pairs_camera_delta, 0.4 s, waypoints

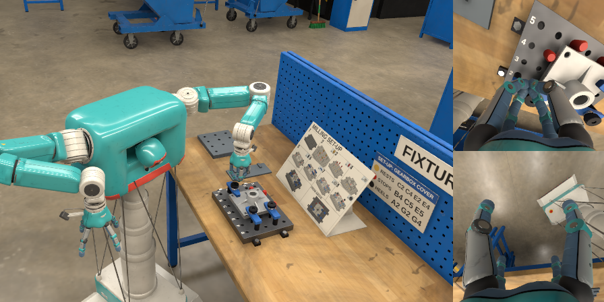R -389 268 1253, -7 84 53, 49 -44 76, 126, tips 0 -73 123, 72 0 123, 0 72 123, -72 0 123. L 50 111 1670, -6 85 53, 99 0 11, 3, tips 0 8 124, 6 0 123, 0 -8 123, -7 0 122. Base. Camera 1079, 6 -85 -53

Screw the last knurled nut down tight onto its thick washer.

R: position x=+0 y=+0 z=+0 thumb thumb_x=+0 thumb_y=+0 thumb_z=+0 index index_x=+0 index_y=+0 index_z=+0 middle middle_x=+0 middle_y=+0 middle_z=+0 ring ring_x=+0 ring_y=+0 ring_z=+0 | L: position x=+0 y=-2 z=-19 rotation rx=+0.7 ry=-9.7 rz=-6.0 grip=+46 thumb thumb_x=+0 thumb_y=+24 thumb_z=-1 index index_x=+26 index_y=+0 index_z=+0 middle middle_x=+0 middle_y=-24 middle_z=+0 ring ring_x=-25 ring_y=+0 ring_z=+1 | base forward=+0 left=+0 turn_left=+0.0
